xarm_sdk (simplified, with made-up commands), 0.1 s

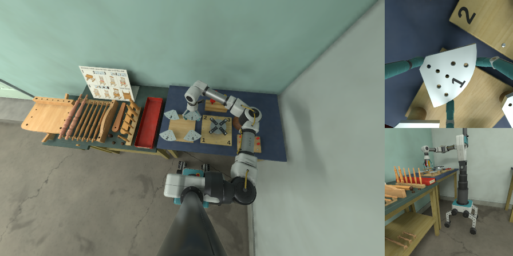R 530 53 907, 0 0 -100, -100 0 0, 97, tips 0 -54 199, 46 30 200, -47 30 200. Base. Camera 66 1 1852, 36 4 -93, 11 -99 0
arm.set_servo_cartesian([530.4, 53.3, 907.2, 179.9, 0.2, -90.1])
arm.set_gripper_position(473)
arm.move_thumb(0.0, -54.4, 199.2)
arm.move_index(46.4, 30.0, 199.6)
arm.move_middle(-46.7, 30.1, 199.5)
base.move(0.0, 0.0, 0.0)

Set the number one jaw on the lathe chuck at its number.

arm.set_servo_cartesian([528.2, 50.9, 925.3, 179.8, 0.2, -90.6])
arm.set_gripper_position(401)
arm.move_thumb(0.0, -36.1, 197.5)
arm.move_index(29.6, 14.7, 197.6)
arm.move_middle(-30.2, 14.5, 197.5)
base.move(0.0, 0.2, 0.0)
